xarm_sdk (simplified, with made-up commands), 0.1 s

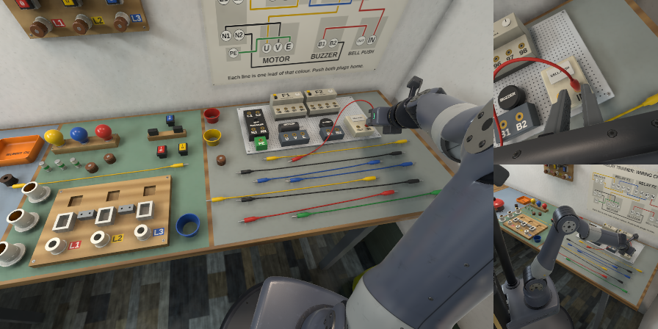R 654 -12 73, 64 21 -74, 31 -95 0, 17. Base. Head 20 52. Camera 12 179 545, 58 21 -79, 34 -94 0
arm.set_servo_cartesian([653.8, -12.1, 73.0, 179.8, -42.0, 18.2])
arm.set_gripper_position(131)
base.move(0.0, 0.0, 0.0)
head.move(19.9, 52.0)

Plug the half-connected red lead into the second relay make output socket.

arm.set_servo_cartesian([638.9, -8.8, 96.8, 180.3, -38.9, 15.9])
